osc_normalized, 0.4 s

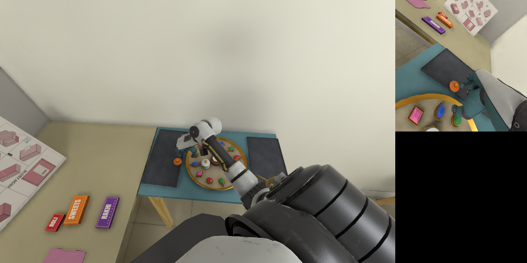R 442 -258 846, 0 0 -100, 65 76 0, 31, tips 15 15 124, 15 78 125, 6 44 74, -10 40 66, -21 39 59. Base. Head -36 50. Camera 54 -49 1547, 52 -37 -77, -58 -81 0

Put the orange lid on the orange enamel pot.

[0.117, 0.164, -0.063, 0.000, 0.000, 0.000, 0.36, 0.000, 0.000, 0.000, 0.000, 0.000, 0.000, 0.000, 0.000, 0.000, 0.000, 0.000, 0.000, 0.000, 0.000, 0.000, 0.000, 0.000, 0.000, 0.000, 0.000]
